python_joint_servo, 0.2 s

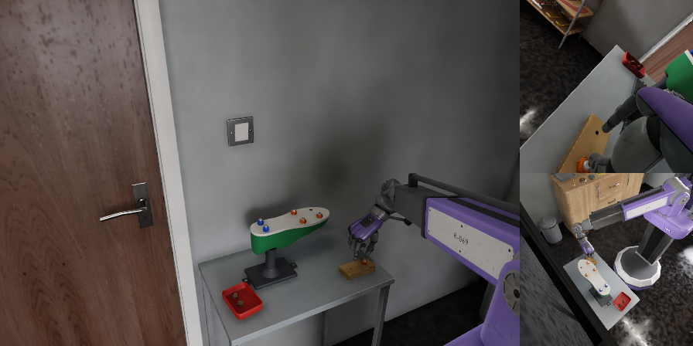R joints 27 74 176 34 -91 -122, 604 -174 68, 3 1 -100, 2 100 1, 14, tips 15 24 122, 15 71 123, 6 36 87, -8 31 78, -18 32 70. Torso joints 694. Base. Camera -52 488 755, 83 -39 -41, -43 -90 -2
arm.servo_j([0.475, 1.283, 0.176, 0.593, -1.582, -2.126])
arm.gripper.move(0.014)
arm.move_thumb(0.015, 0.024, 0.122)
arm.move_index(0.015, 0.071, 0.123)
arm.move_middle(0.006, 0.036, 0.087)
arm.move_ring(-0.008, 0.031, 0.078)
arm.move_little(-0.018, 0.032, 0.070)
torso.move(0.694)
base.move(0.000, 0.000, 0.000)

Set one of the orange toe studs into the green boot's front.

arm.servo_j([0.498, 1.288, 0.185, 0.572, -1.599, -2.107])
arm.move_thumb(0.015, 0.025, 0.122)
arm.move_ring(-0.008, 0.031, 0.077)
arm.move_little(-0.018, 0.033, 0.070)
